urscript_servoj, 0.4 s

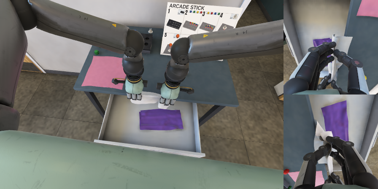R joints 97 20 -115 110 -66 -2 -1, 443 -66 886, 1 1 -100, -100 0 -1, 0, tips 0 -8 145, 23 -3 145, 0 9 149, -23 -4 145. L joints 97 23 -114 112 -68 -1 -3, 441 84 895, 0 0 -100, 100 -1 0, 0, tips 0 16 143, 23 5 144, 0 0 146, -23 5 144. Torso joints 767. Base. Head 8 60. Camera 122 9 1477, 49 7 -87, 14 -99 0
servoj([1.6978, 0.3434, -2.0093, 1.9280, -1.1489, -0.0326, -0.0207]) # right
rq_move(255) # right
set_thumb([0.000, -0.008, 0.145]) # right
set_index([0.023, -0.003, 0.145]) # right
set_middle([0.000, 0.009, 0.149]) # right
set_ring([-0.023, -0.004, 0.145]) # right
servoj([1.6995, 0.3971, -1.9818, 1.9590, -1.1916, -0.0230, -0.0443]) # left
rq_move(255) # left
set_thumb([0.000, 0.016, 0.143]) # left
set_index([0.023, 0.005, 0.144]) # left
set_middle([0.000, 0.000, 0.146]) # left
set_ring([-0.023, 0.005, 0.144]) # left
set_torso([0.767])
set_base([0.000, 0.000, 0.0000])
set_head([0.1388, 1.0447])

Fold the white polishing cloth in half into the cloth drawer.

servoj([1.6996, 0.3455, -2.0077, 1.9338, -1.1509, -0.0321, -0.0170]) # right
set_thumb([0.000, 0.005, 0.139]) # right
set_index([0.023, -0.005, 0.144]) # right
set_middle([0.000, -0.004, 0.144]) # right
set_ring([-0.023, -0.006, 0.144]) # right
servoj([1.7020, 0.3984, -1.9795, 1.9651, -1.1937, -0.0217, -0.0392]) # left
set_thumb([0.000, 0.013, 0.142]) # left
set_index([0.023, 0.004, 0.144]) # left
set_middle([0.000, 0.005, 0.144]) # left
set_base([0.000, 0.000, 0.0004])
set_head([0.1374, 1.0423])
